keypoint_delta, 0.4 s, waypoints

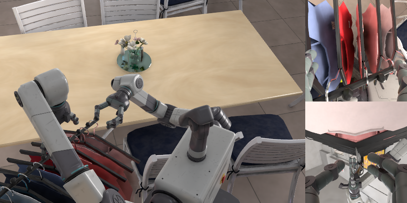R -109 1109 912, -44 0 -90, 90 0 -44, 38, tips 0 -28 146, 12 27 146, -12 27 147. L -223 983 737, 0 100 0, 48 0 88, 126, tips 0 75 145, 12 -74 147, -12 -74 147. Camera 1728, 5 73 68, 100 -7 0

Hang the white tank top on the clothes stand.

R530520563489501504511501494t500493500i500508500m500507500 L501500501499500499499500499
